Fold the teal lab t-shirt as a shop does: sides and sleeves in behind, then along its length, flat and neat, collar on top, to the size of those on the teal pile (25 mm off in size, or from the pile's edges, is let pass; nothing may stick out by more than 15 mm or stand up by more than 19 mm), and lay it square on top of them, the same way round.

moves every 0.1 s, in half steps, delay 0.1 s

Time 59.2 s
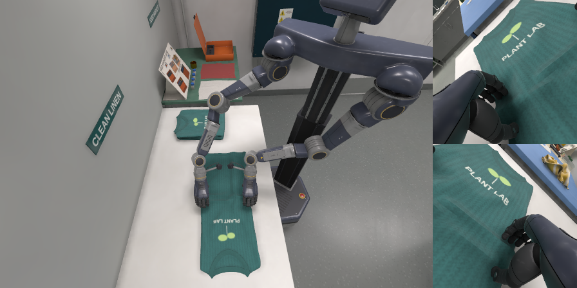C551 R475751359500600498508498400054t515513624i521582625m504583625r488583621l472585610e498654441 L528751359499600497509503600054t515486624i521417625m504417625r487417622l472415609e608681386

Rt500492500 Lt501508500
Rt500500501r500497500l500496500 Lt501501500r500504500l500504500
Rt501512500i500495500m500498499r500494500l500494500 Lt501490500i500504500m500502500r500505500l500505500
Rt501523498i499490499m500495499 Lt502479498i500509500m501505500r500505500
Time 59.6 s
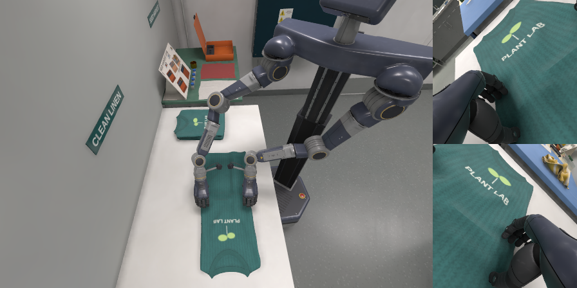C551 R475751359500600498508498400060t515508624i521583625m504583625r488581621l472582610e498654441 L528751359500600497510503600059t514490624i521417625m504417625r487419622l472418609e608681386

Rt502533494i499485498m500492498 Lt502470495i499514499m501507499
Rt502531493i499484498m500490499r500497500l500497500 Lt503471493i499515498m500509498r500503500l500503500
Rt501516496m500491499r500494500l500494500 L504502499t501484496m500509499r500507500l500506500
Rt500502501i500494500r500492500l500492500 Lt500498500i500506499r500508500l501508500
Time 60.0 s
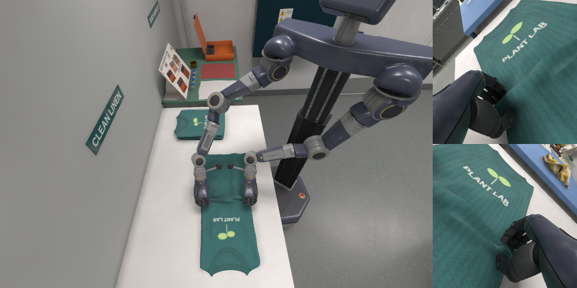C551 R475751359500600498508498400015t517541619i520568624m504572624r488575621l472577610e498654441 L528751359500600497509503600016t517459619i520431624m504426624r487424622l472422609e608681386

Rt499494503m500496501r500491500l500491500 Lt499507503i500502500m500504501r500508500l501508500
Rt499493503i501499500r500493500 Lt499508504r500506500l500506500
Rt499493502i501500500 L503500500t499507503i500500501l500504500
Rt499491502i500503501m500501500r500501500l500501500 Lt499508502i501497501m500499501r500499500l500499500
